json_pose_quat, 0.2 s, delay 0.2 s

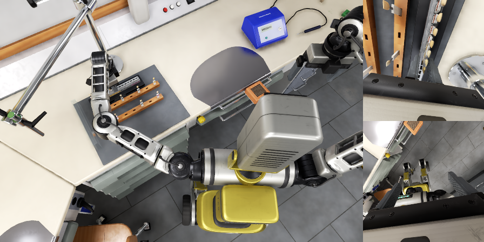R 295 -172 427, 0 0 -100, 0 -100 0, 110. L 457 559 68, 0 0 -100, 83 56 0, 19. Base. Camera -135 212 1033, 40 1 -92, 3 -100 0
{"right": {"position": [0.295, -0.172, 0.427], "rotation": [0.000, -1.000, 0.000, 0.000], "gripper": 0.110}, "left": {"position": [0.457, 0.559, 0.068], "rotation": [0.002, -0.470, -0.883, -0.002], "gripper": 0.019}, "base": [0.000, 0.000, 0.000]}

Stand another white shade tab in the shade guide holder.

{"left": {"position": [0.457, 0.559, 0.083], "rotation": [0.001, -0.470, -0.883, -0.001], "gripper": 0.020}}
